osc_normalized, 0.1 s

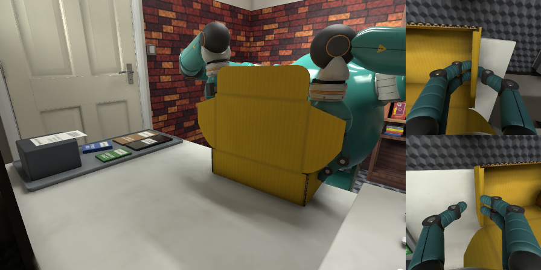R 548 -41 83, -1 13 -99, -9 99 13, 24, tips 0 -21 146, 12 20 147, -12 20 147. L 528 187 45, 0 1 -100, -9 100 1, 3, tips 0 11 145, 12 -9 146, -12 -9 146. Base. Camera 967 331 252, -65 -70 -30, -73 68 -2

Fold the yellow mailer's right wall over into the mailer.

[-0.010, -0.077, 0.083, -0.071, -0.010, 0.000, 0.42, 0.000, 0.000, 0.000, 0.000, -0.007, -0.007, 0.000, -0.004, -0.007, 0.000, 0.000, 0.000, 0.000, 0.000, 0.000, 1.00, 0.000, 0.000, 0.000, 0.000, 0.000, 0.000, 0.000, 0.000, 0.000, 0.000, 0.000, 0.000]
